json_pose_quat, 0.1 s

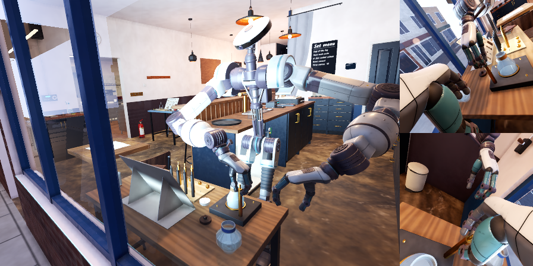R 566 216 881, 2 4 -100, 16 99 4, 21, tips 21 37 153, 34 78 155, 9 79 154. L 569 432 892, 13 -23 -96, -47 84 -26, 68, tips 21 -14 153, 34 -102 155, 9 -102 154. Base. Camera 1310 658 1338, -73 -65 -22, -65 76 -6
{"right": {"position": [0.566, 0.216, 0.881], "rotation": [0.010, 0.078, 0.997, 0.019], "gripper": 0.021, "thumb": [0.021, 0.037, 0.153], "index": [0.034, 0.078, 0.155], "middle": [0.009, 0.079, 0.154]}, "left": {"position": [0.569, 0.432, 0.892], "rotation": [0.032, -0.251, 0.959, -0.129], "gripper": 0.068, "thumb": [0.021, -0.014, 0.153], "index": [0.034, -0.102, 0.155], "middle": [0.009, -0.102, 0.154]}, "base": [0.000, 0.000, 0.000]}

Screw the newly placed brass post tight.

{"right": {"position": [0.567, 0.216, 0.881], "rotation": [0.000, -0.074, 0.997, 0.024], "thumb": [0.021, 0.038, 0.153], "middle": [0.009, 0.079, 0.155]}}
